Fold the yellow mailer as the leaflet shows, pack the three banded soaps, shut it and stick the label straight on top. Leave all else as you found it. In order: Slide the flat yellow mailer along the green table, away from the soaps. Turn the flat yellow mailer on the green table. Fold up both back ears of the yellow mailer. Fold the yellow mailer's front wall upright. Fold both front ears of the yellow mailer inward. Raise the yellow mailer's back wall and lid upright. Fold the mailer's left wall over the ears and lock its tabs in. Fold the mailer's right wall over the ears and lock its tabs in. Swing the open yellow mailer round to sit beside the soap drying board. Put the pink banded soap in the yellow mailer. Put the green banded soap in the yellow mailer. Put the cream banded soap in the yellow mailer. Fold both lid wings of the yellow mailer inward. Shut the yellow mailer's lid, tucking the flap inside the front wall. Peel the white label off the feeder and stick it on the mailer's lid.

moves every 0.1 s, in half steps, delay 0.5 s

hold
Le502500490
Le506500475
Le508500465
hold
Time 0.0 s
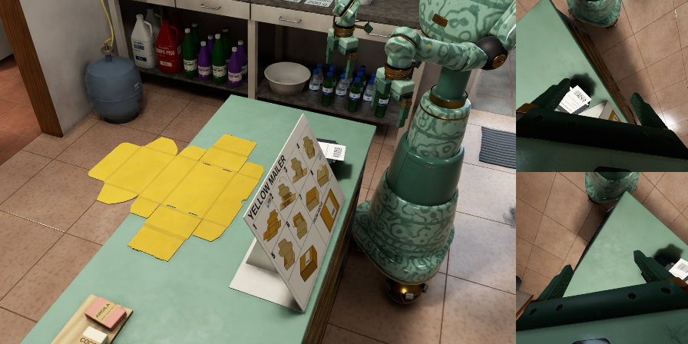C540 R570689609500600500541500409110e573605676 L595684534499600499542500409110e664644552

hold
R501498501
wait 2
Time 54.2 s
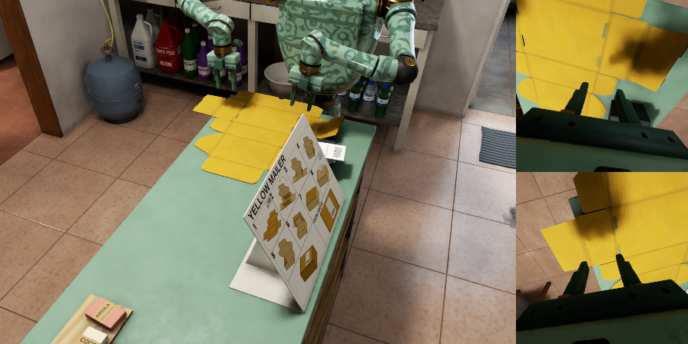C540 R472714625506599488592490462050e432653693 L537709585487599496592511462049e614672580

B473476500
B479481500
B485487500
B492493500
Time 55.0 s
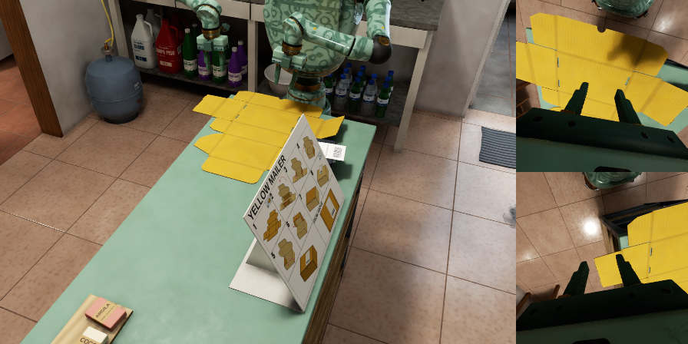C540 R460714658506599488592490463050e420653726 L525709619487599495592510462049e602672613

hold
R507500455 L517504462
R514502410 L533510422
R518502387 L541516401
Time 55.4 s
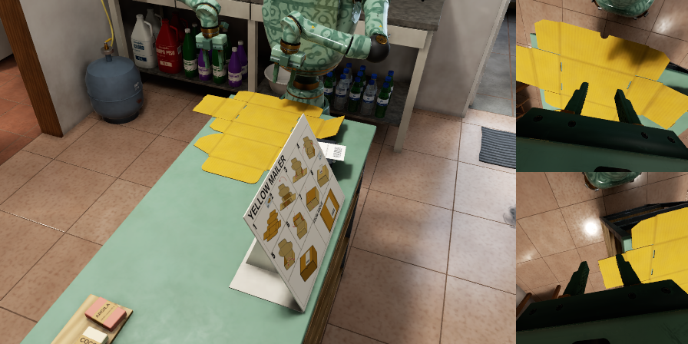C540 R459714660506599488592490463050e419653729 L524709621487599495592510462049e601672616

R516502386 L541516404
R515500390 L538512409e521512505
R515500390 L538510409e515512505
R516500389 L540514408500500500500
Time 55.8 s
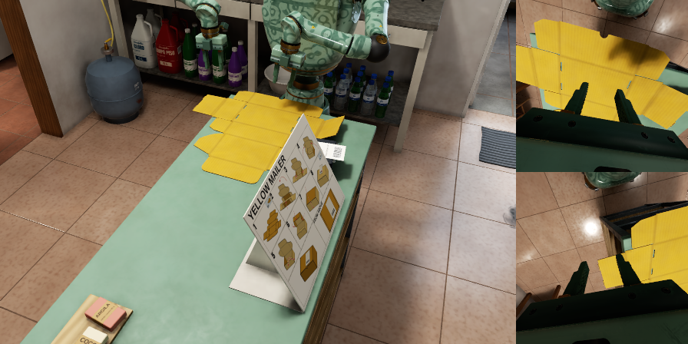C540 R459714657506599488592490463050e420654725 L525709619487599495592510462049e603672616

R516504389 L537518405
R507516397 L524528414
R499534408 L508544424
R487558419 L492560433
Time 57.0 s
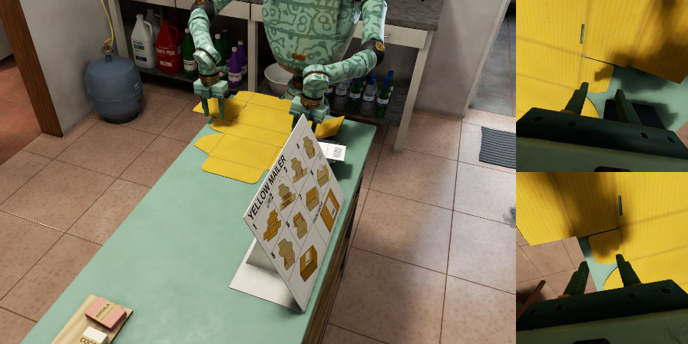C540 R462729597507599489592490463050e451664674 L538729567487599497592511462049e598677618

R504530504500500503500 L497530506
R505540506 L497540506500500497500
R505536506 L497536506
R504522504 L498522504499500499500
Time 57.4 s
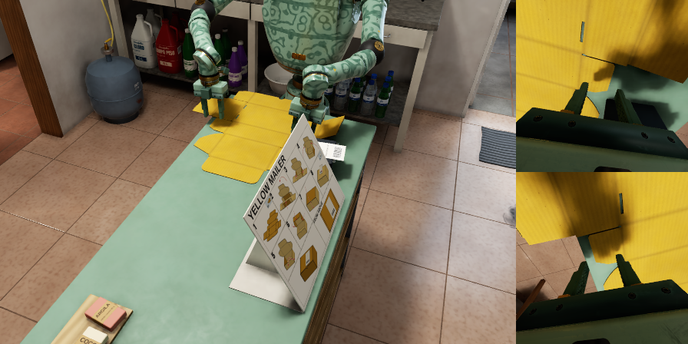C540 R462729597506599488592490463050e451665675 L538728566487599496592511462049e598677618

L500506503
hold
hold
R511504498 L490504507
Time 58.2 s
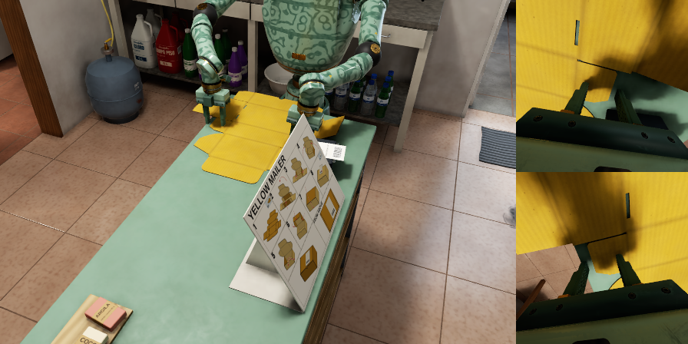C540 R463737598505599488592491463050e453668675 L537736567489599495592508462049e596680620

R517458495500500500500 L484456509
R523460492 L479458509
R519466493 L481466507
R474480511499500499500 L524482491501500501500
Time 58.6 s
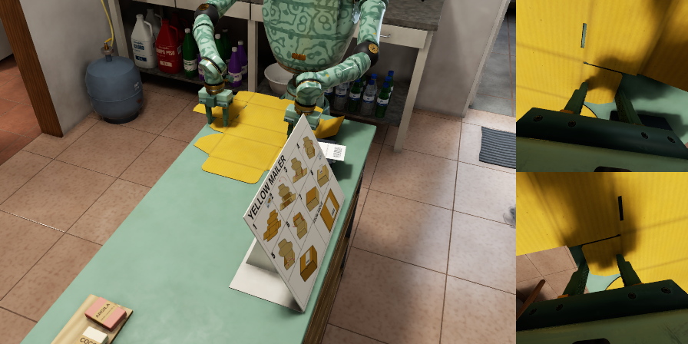C540 R465736597504599489592492463051e454668674 L535736568490599495592508462050e595679620

R436496528499500496500e454494533 L564496475501500504500
R444504525 L559502478
R479500509
L503500500
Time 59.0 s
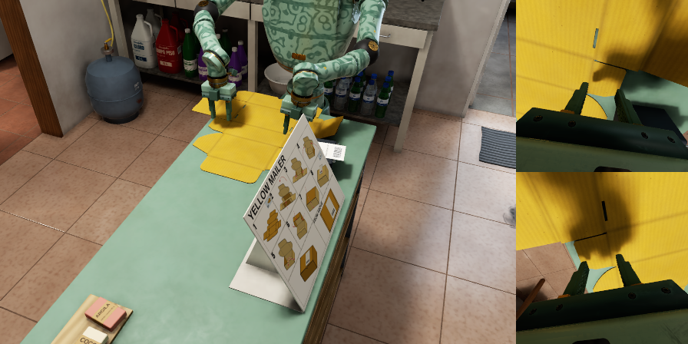C540 R469728595505599489592491463050e454665672 L531728570489599495592509462049e593676619

hold
hold
hold
hold
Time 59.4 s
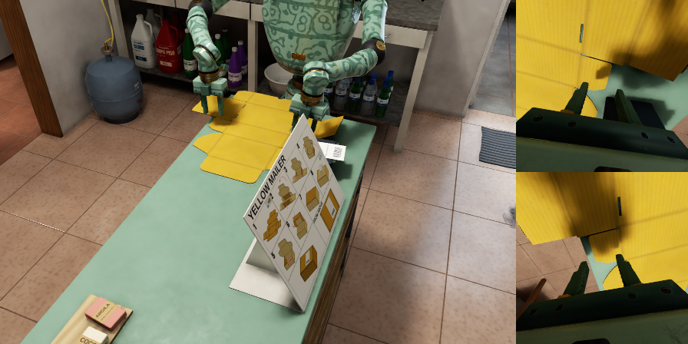C540 R461726599506599488592489463050e448663676 L539726567487599496592511462049e600676618

hold
R500498503
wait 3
R506530500501502501500 L489528505499500499500
R511556498501502504500 L479554509499502496500
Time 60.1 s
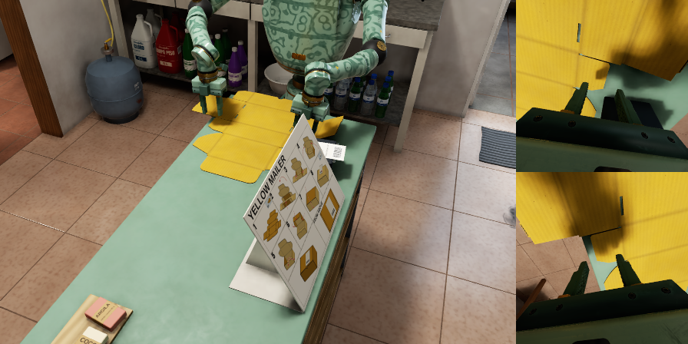C540 R461726599506599488592489463050e448663676 L540726567487599496592511462049e600677618

R511556498 L479556509
R506536497 L487538504
R503516500 L497518503
R503504503 L500504503
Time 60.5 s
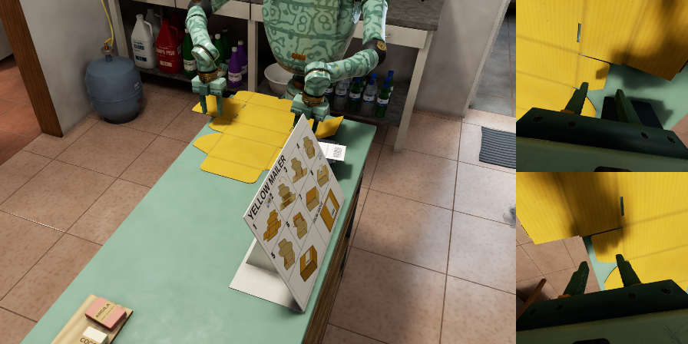C540 R461727599506599488592490463050e448663677 L539726567487599496592511462049e600677618

hold
hold
R513502496 L489504505
R523500492 L478500512
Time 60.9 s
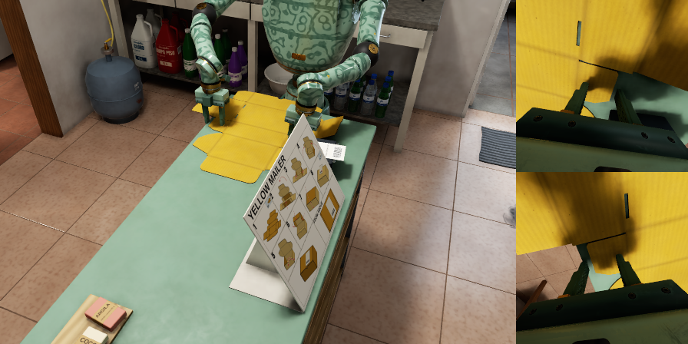C540 R462737598504599489592492462051e452668675 L536736568489599495592509461049e595679620

R524490491 L476490512
R514476495 L484476507
R521462494 L479462509
R529456492 L474458513
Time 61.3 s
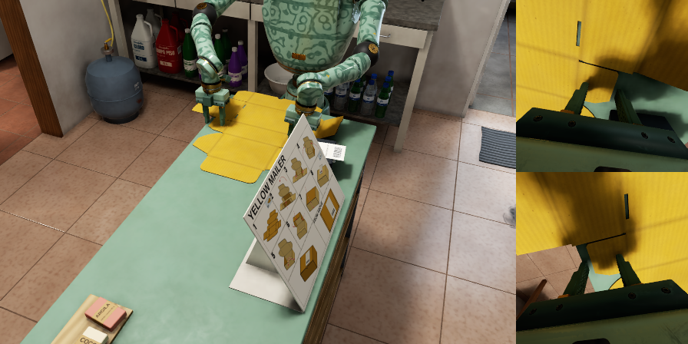C540 R462737598504599489592492462051e452668675 L536736568489599495592508461049e595680620

R536460488 L466460516501500504497
R533470488 L470468515503500506497
R491488505497500491500 L511488498504500507500
R444500522497500491500 L557502476504500507500
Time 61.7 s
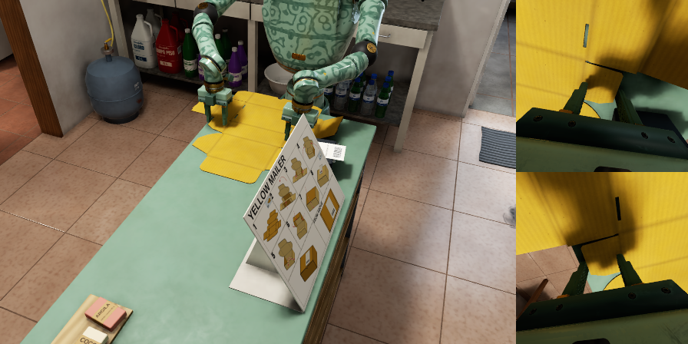C540 R465734597503599489592493461053e453667674 L534733569490599495592507462052e593679620

R447500522 L554500479
R480498511 L521496494500500503500
L503498500
hold
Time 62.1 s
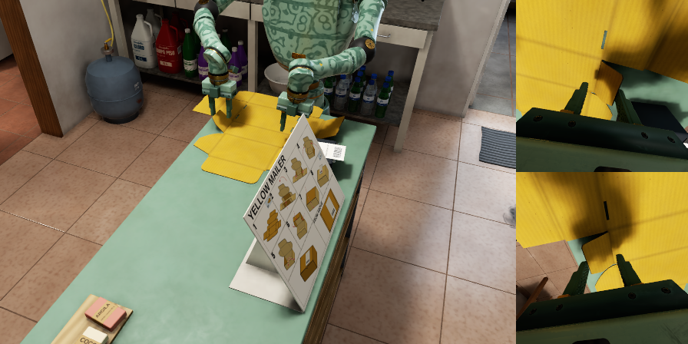C540 R469727596503599489592493462051e454663672 L529726571490599495592508462049e591676619

hold
hold
hold
hold
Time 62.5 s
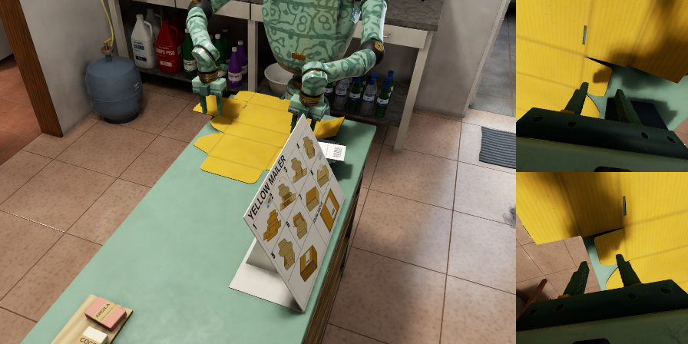C540 R461727599506599488592490462050e448664677 L538726567487599496592511462049e598677618

hold
L501498501
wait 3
R501534501499500496500 L506534497501500504500
R506562500496500493500 L507562496503502506500
R521550494 L489550502503500506500
R537514484 L466514513500500503500
R539484486499500499500 L464484517500500503500
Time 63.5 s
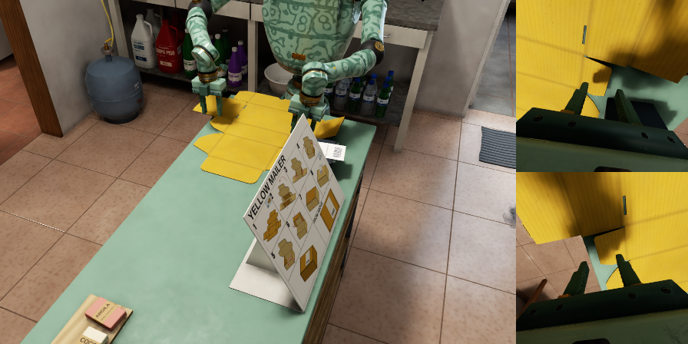C540 R461727599506599488592490462050e448664677 L538726567487599496592510462049e598677618

R529468490499500496500 L471468513501500504500
R531462490496500493500e499480493 L471462513501500507500
R537466487496500490500 L466466516503500509500
R539472486495500489500 L464472514505500511500
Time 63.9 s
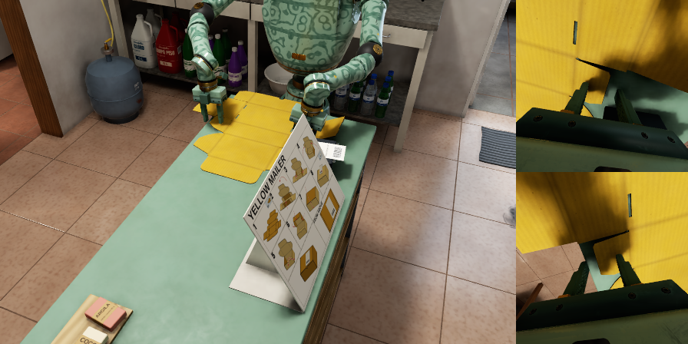C540 R462736599509599487591486462050e450669677 L538735567484599498591514462049e597680620

R539478486495500486500 L461478517507500513500
R541488486493500484500 L460488519507500516500
R540498484493500484500 L458498517507500519500
R539506486493500481500 L463508516507500519500
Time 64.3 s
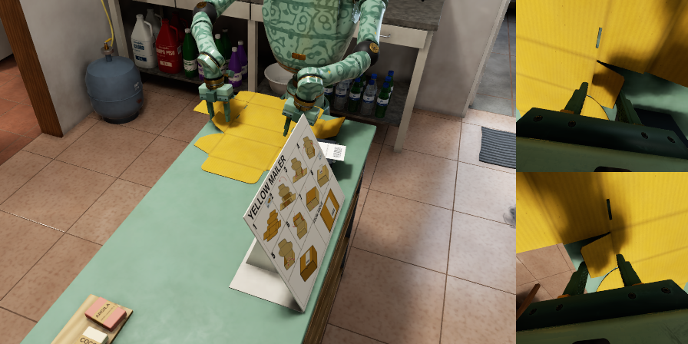C540 R469731596511598486591484462051e452667674 L531730570482598498591516462050e594679620

R536510486493500481500 L466512516508500517500
R533516488492500483500 L468518516508500517500
R529520490492500483500 L473520512507500519500
R521520494493500484500 L481520509505500514500
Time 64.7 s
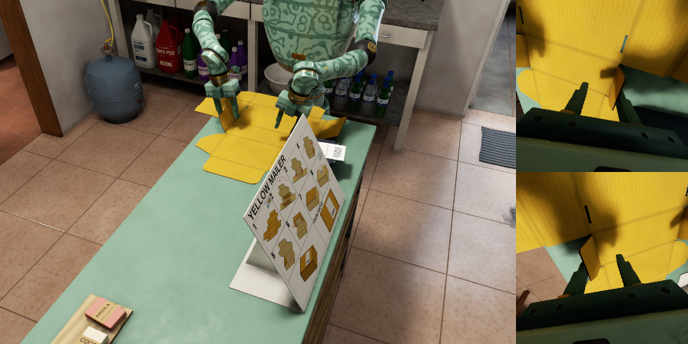C540 R477726592520596482589474463051e453666673 L523725573473596502589526463049e592678620

R514518495495500489500 L486516508504500510500
R509512497 L491510505503500506500
R500502500500500500500 L500502500
R481478509505500511500 L520478492495500489500
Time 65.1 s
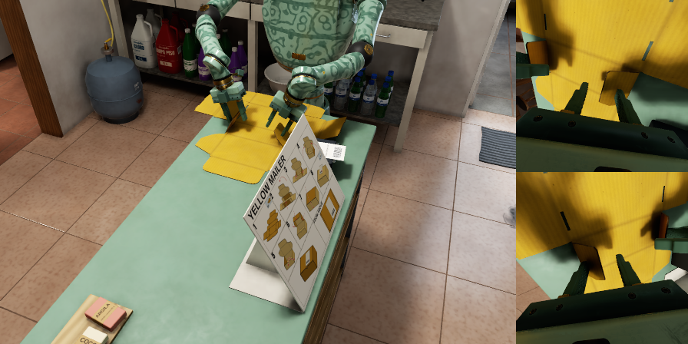C540 R484728589532592477585461464050e456670673 L516728576461592507585539464049e590680622

R458452517509500524500 L542452483488500476500
R441438525512500530500 L557438476485500470500
R438438528513500532500 L564438475488500470500
R450430523512500530500 L552428479490500471500
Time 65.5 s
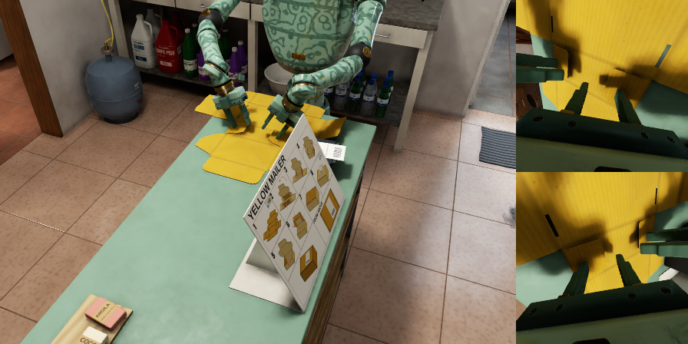C540 R487732588539588474582453466051e458673673 L513731577454588510582546465049e589683623

R471422516512498527504 L531422490491502473503
R495444527505486523500e487456501 L517444509491514479500
R516476540499472520503e477476513 L511478526493528484500
R523496547497466517500 L507496534495536489500
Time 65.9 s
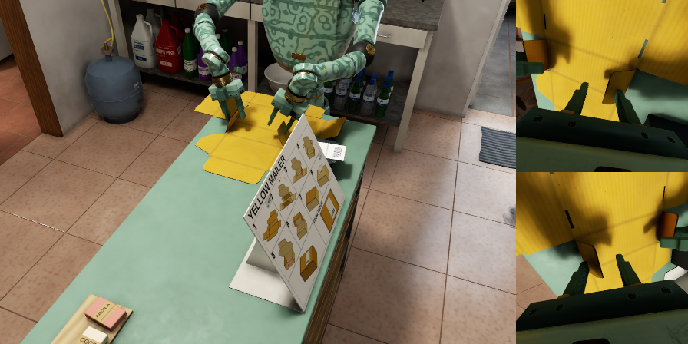C540 R480724591527594479587467464050e454667673 L520723574466594504587533463049e592679620

R525498547497464517504 L507500534496538490505
R525498547497464517500 L506500533496536490500
R528496548495464515504 L505500534496536490500
R527496546497464514500 L502500531496536490500
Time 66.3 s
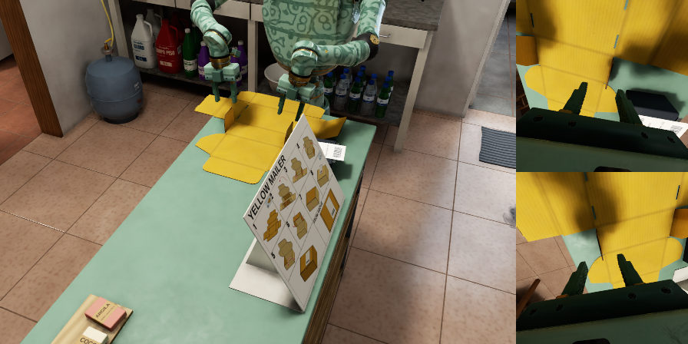C540 R474710595509599486593487466054e450656673 L527710572484599498590514458052e593670617

R525498547498464516504 L499502528496536490504
R527500546497464517500 L495502521496536493500
R528502545495464515500 L494502517497538497503
R530508546497464514500 L491500514500538503500
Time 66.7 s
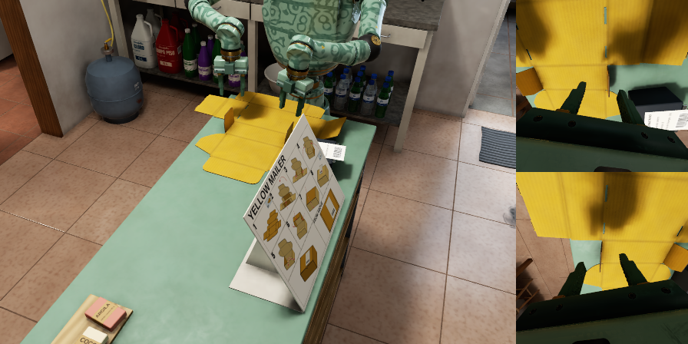C540 R479710605500599484600499491062e445655678 L529710579491600497576505435057e594672617

R532512549498464516503 L488502511500536506503
R534516548498464516500 L488502508500536506500
R535522546500464514500 L487502507501538507503
R535524546500464514500 L486502505501538507500
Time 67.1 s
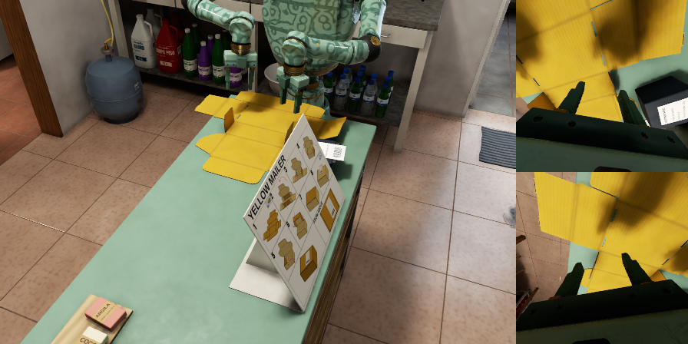C540 R485710615493598480598511517070e442654681 L528710585496600495556498417061e594672617

R537522545498464516504 L486502505501536507503
R537522545497464514500 L484502504500536508500
R537524548497464514500 L484504504500536508503
R535524546498464516500 L484504504500536506500
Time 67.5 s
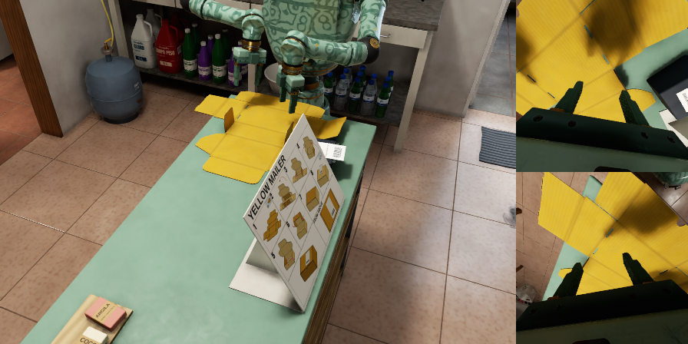C540 R491712624488596475588522542073e441655682 L526711587493600496532499405067e594675618

R537522545498464516503 L484504504500538506503
R535524544500464514500 L487506504500538508500
R530528538498466513500 L490510504500536508500
R523538525498474510500 L489518502500528506500
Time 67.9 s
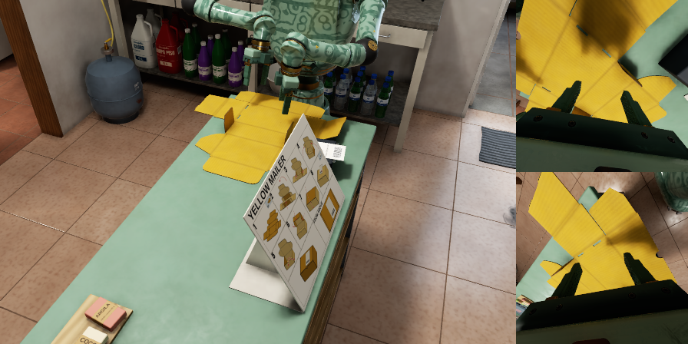C540 R499717634485594470571532563077e442658681 L523712588487599500504501400073e593677619

R515550510498484507500 L486530502500520503500
R503564494 L489548502500512503500
R495568483500498500500 L496564501
R493546487 L500572500500500500500
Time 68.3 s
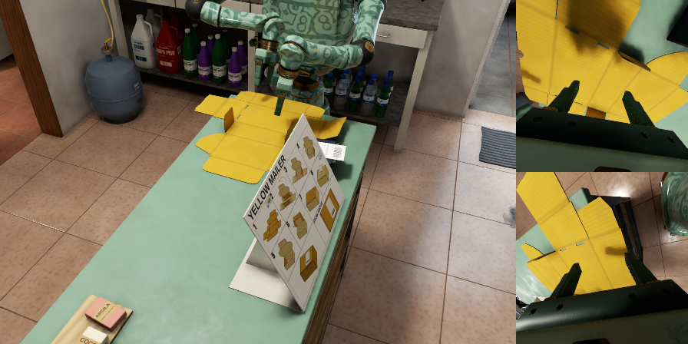C540 R507722643484592464548539578080e446662678 L520713589483598505477501403079e590678621

L501568501
L500544503
hold
hold
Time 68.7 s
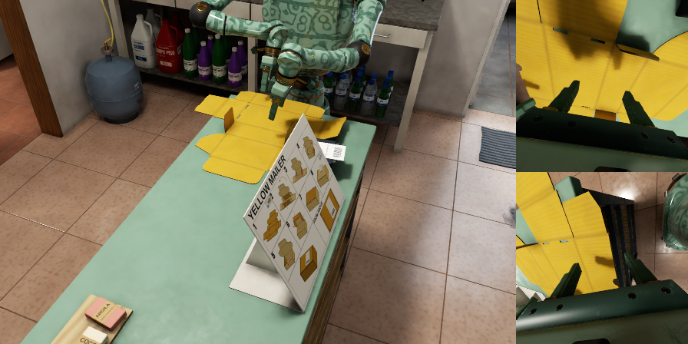C540 R510733645483590461535543583080e449669678 L517719589481598508461500408079e588681623

hold
hold
L506508497
R500500497 L511518495
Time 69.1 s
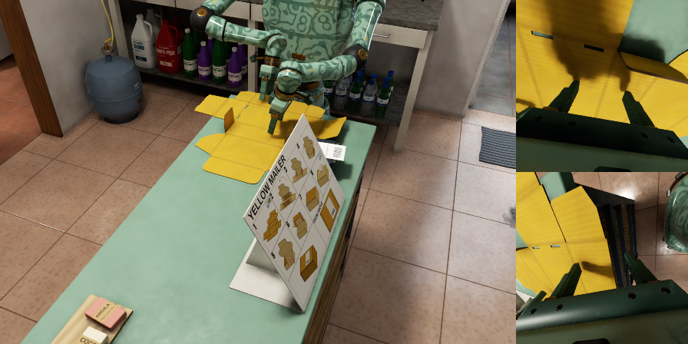C540 R509739644484591461535542584080e449673680 L517733589481598509461501408079e587686626

R501502483 L510522496
R502504470 L503518500
R499502473 L500512503
R496498481
R496492490 L500512503
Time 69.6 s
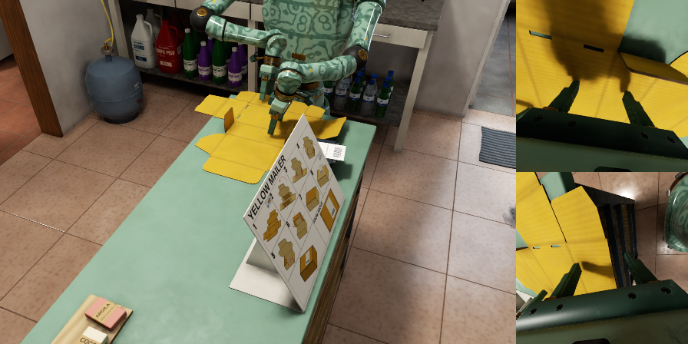C540 R509739644484591461535542584080e449673680 L517733589481598508461500408079e587686626

R500486497
R501478499501500499500
R500472497504500499500
R496468493509500497500
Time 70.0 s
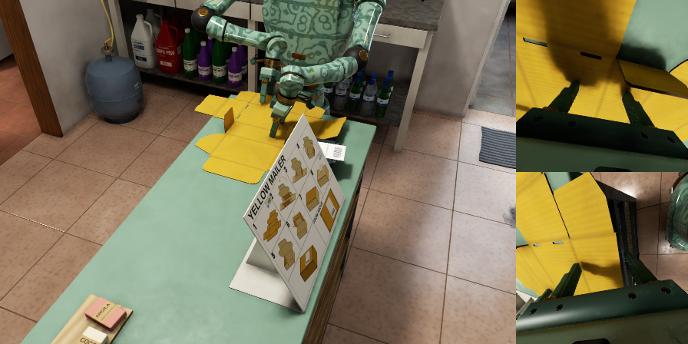C540 R509739639484591461535542584080e450673679 L518736588480598508461499408079e588687626

R495466489513500496500
R492464483514500495500
R489464477514500495500
R488464470513502493500
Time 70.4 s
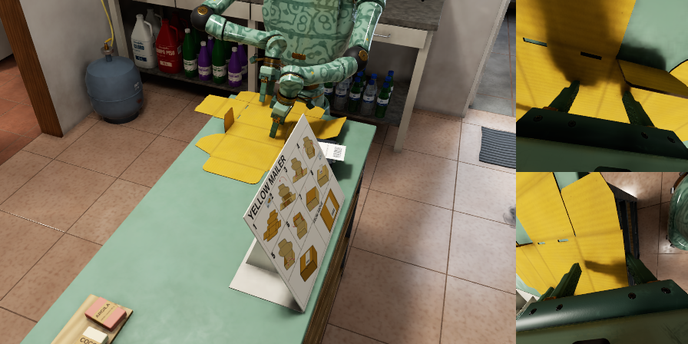C540 R509737638484591461535542584080e450671678 L518736588480598508461499408079e588687626

R487464460511502495500 L500514503500500500503
R482466451 L500514503500500500503
R479470443
R475478438493502501500 L501512504
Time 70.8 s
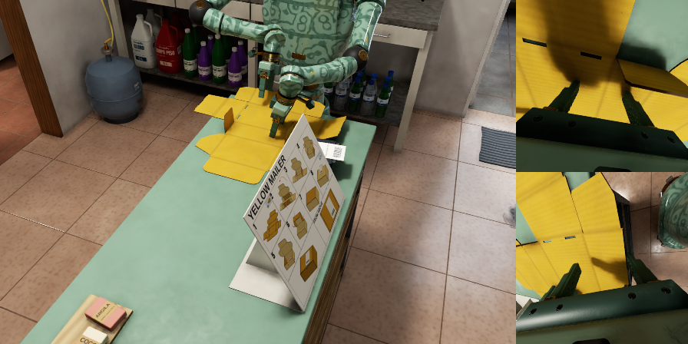C540 R508730637487594470536533587081e448666677 L518736588481598508461500408078e587687626

R474486437487500504500
R474498440483500508500
R476510443481500509500
R480522450481500507500
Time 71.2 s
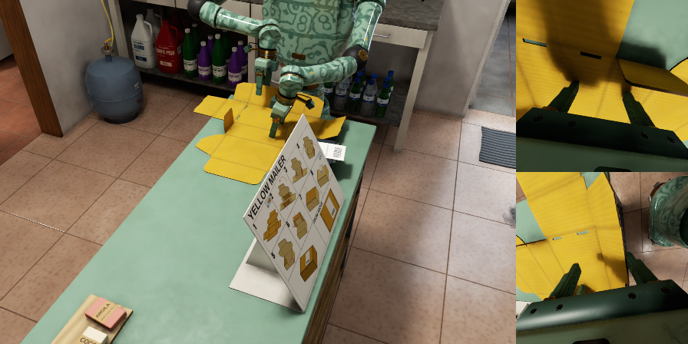C540 R505723631491597478537524590081e448660676 L518736588480598507462499408080e587687626

R483526461486500505500
R489522477490500504500
R495512491496500501500
R501502507506500497500
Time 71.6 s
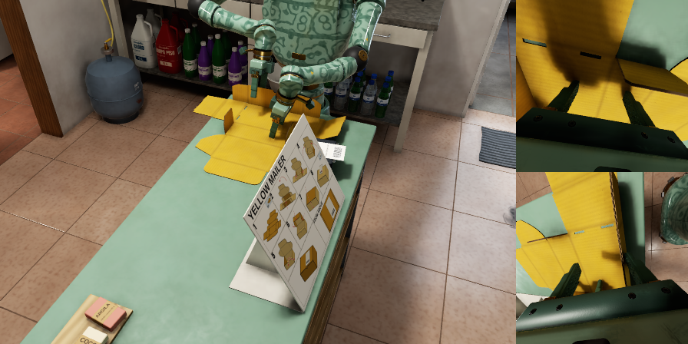C540 R500720618488595472537530588080e449659675 L518736588480598507462499408080e587687626

R508494520514502495500
R510488529517500495500
R513488534519500493492
R517496547519500493500
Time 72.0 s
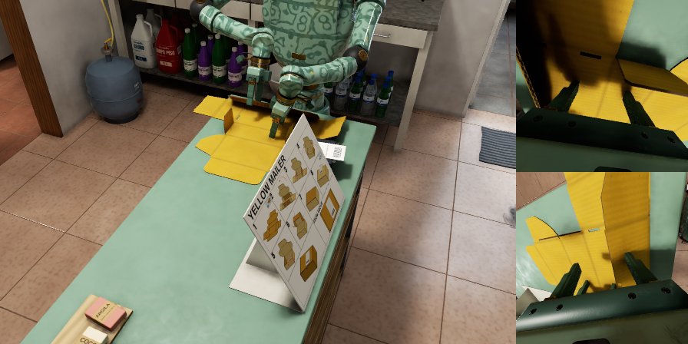C540 R497723611485592464535539585080e450663675 L518736588480598507462499408080e587687626

R522504562519500493491
R526510572520500492500
R526508569520500492496
R517506544519500493500
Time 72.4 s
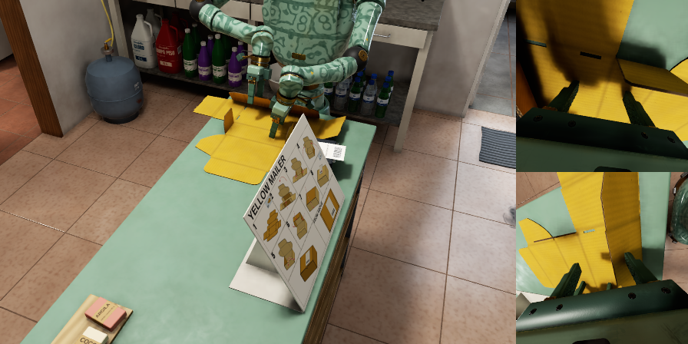C540 R499722614488595471537531588080e450661675 L518736588480598507462499408080e587687626

R507502519516500493500
R501500504511500495500
hold
hold
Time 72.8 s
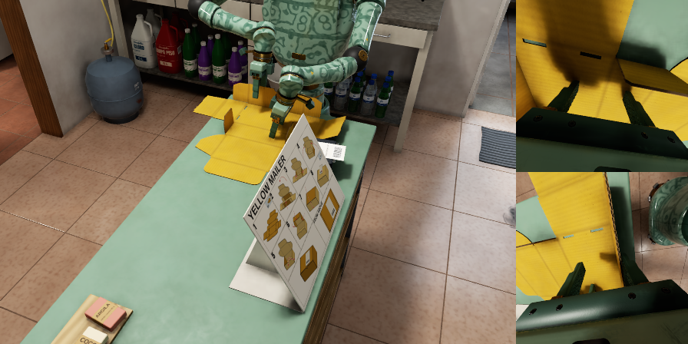C540 R503722626493598484538517591064e448660676 L518736588480598507462499408080e587687626

hold
R499500496500500500460
R499500493500498500460
R499500496500498500460
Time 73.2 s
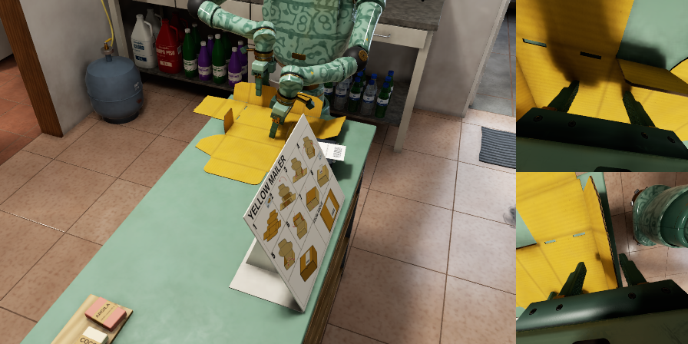C540 R505723631498600494538506592060e448659676 L518736588480598507462499408080e587687626

R499500499500500500472 L501506504
R499500499500500500500 L503468506
L504424504
L501392504
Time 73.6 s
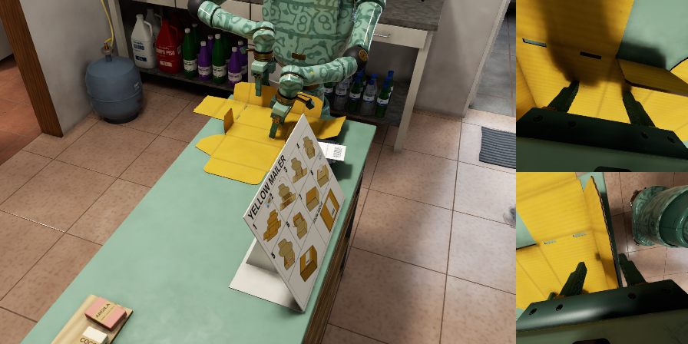C540 R505723631498600495538505592044e448659676 L518736588480598507462499408080e587687626

L507392507500498500497
L521412519500498497500
L539438532499498496495
L562468549496500493500
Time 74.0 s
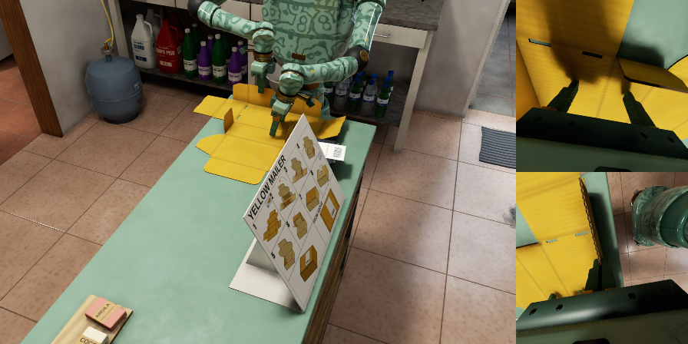C540 R505723630498600495537506593003e448659675 L519731588481598508461500408081e588687626

L579488563493500490496
L586500570495500489500
L587500572496500487496e586498498
L586500570496500487500
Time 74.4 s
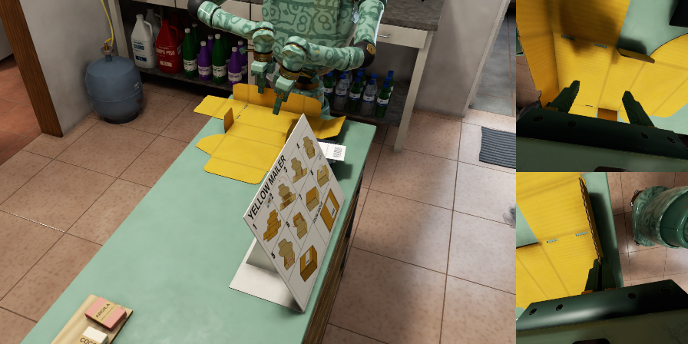C540 R505723630498600495537506593003e448659676 L522712591481598506462499407073e592680621

L584502569495500489495
L584502566495500489500
L579510563495500489500
L557540546497500491500e546520523
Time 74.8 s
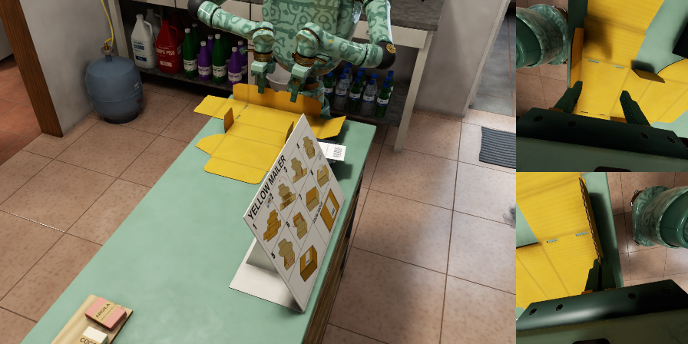C540 R505723630498600495537506593003e448659676 L538710604487599501463496407065e609679619

L532568525
L511566503
L498546486
L488526473
